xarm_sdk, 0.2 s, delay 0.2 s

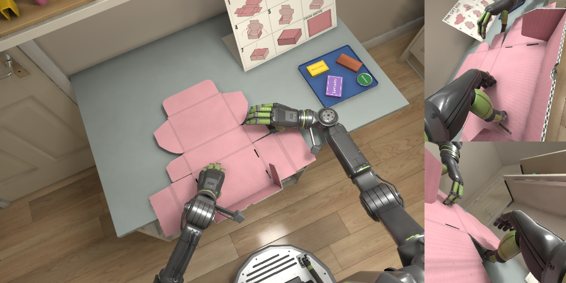R 603 -126 902, 47 67 -58, 18 57 80, 67, tips 15 6 124, 21 88 126, 4 88 125, -12 89 122, -28 91 109. L 476 83 869, 14 0 -99, -78 62 -10, 74, tips 15 -3 124, 21 -92 126, 4 -92 125, -12 -93 122, -28 -95 107. Base. Camera 215 115 1867, 38 -8 -92, -40 -91 -9
right.set_servo_cartesian([603.2, -126.3, 901.6, 126.0, 8.7, 151.1])
right.set_gripper_position(597)
right.move_thumb(14.8, 5.7, 124.4)
right.move_index(20.9, 88.4, 125.8)
right.move_middle(4.0, 87.8, 125.4)
right.move_ring(-12.4, 89.0, 121.7)
right.move_little(-27.7, 91.0, 108.6)
left.set_servo_cartesian([475.7, 83.1, 868.7, -174.0, 5.0, -128.2])
left.set_gripper_position(654)
left.move_thumb(14.7, -2.9, 124.2)
left.move_index(20.6, -91.9, 125.6)
left.move_middle(4.3, -91.5, 124.7)
left.move_ring(-12.2, -93.3, 121.7)
left.move_little(-27.9, -94.7, 107.1)
base.move(0.0, 0.0, 0.0)

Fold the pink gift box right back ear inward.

right.set_servo_cartesian([602.8, -117.1, 910.0, 130.9, 9.3, 153.6])
right.set_gripper_position(337)
right.move_thumb(16.0, 31.5, 121.8)
right.move_index(20.9, 77.7, 125.8)
right.move_middle(4.0, 80.9, 124.4)
right.move_ring(-12.4, 84.0, 121.7)
right.move_little(-27.7, 85.9, 109.6)
left.set_servo_cartesian([476.6, 85.0, 853.2, -180.5, -0.3, -128.4])
left.set_gripper_position(671)
left.move_thumb(15.3, -1.6, 124.3)
left.move_index(20.7, -92.4, 125.6)
left.move_middle(4.2, -92.4, 125.4)
left.move_ring(-12.3, -94.0, 121.7)
left.move_little(-27.9, -94.7, 107.2)
base.move(-0.1, 0.0, 0.0)
